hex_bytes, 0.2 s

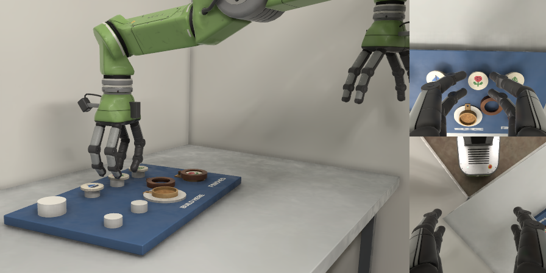R 362 62 909, 0 100 0, -92 0 -39, 126, tips 18 -74 147, 18 74 147, -18 74 147, -18 -74 147. L -168 217 874, 1 100 0, 40 0 91, 41, tips 18 29 147, 18 -28 146, -18 -28 147, -18 29 147. Base. Camera 272, 0 17 99, 100 -3 0

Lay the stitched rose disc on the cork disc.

8057FD7FE8008008000008008008008008008008008008008008008007FB7FF7FC800800800AAD800800800800800800800800800800800800800800800
